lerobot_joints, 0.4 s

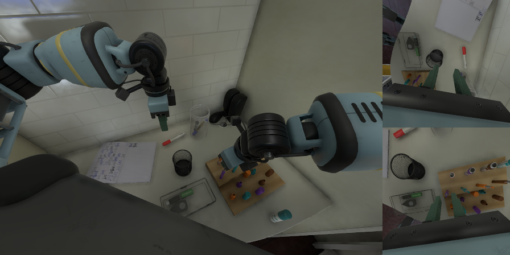R joints 134 22 -114 120 -96 58 -125, 417 -29 171, 18 17 -97, 70 -72 0, 25. L joints 128 49 -92 117 -79 93 8, 436 208 265, -1 1 -100, 87 49 0, 36. Torso joints 416. Base. Head 19 48. Camera 183 26 572, 63 22 -74, 32 -95 0
{"right_j1.pos": 133.8, "right_j2.pos": 22.0, "right_j3.pos": -113.8, "right_j4.pos": 120.4, "right_j5.pos": -96.0, "right_j6.pos": 58.5, "right_j7.pos": -124.9, "right_grip.pos": 23, "left_j1.pos": 128.4, "left_j2.pos": 48.5, "left_j3.pos": -92.0, "left_j4.pos": 117.0, "left_j5.pos": -78.8, "left_j6.pos": 93.3, "left_j7.pos": 7.7, "left_grip.pos": 33, "t1.pos": 416.4, "forward.pos": 0.0, "left.pos": 0.0, "turn_left.pos": 0.0, "pan.pos": 18.9, "tilt.pos": 48.0}

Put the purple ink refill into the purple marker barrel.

{"right_j1.pos": 133.2, "right_j2.pos": 21.8, "right_j3.pos": -114.2, "right_j4.pos": 120.3, "right_j5.pos": -97.0, "right_j6.pos": 58.2, "right_j7.pos": -124.5, "right_grip.pos": 23, "left_j1.pos": 128.4, "left_j2.pos": 48.4, "left_j3.pos": -92.1, "left_j4.pos": 116.9, "left_j5.pos": -78.8, "left_j6.pos": 93.3, "left_j7.pos": 7.8, "left_grip.pos": 33, "t1.pos": 416.4, "forward.pos": -0.2, "left.pos": 0.1, "turn_left.pos": 0.0, "pan.pos": 18.8, "tilt.pos": 47.9}
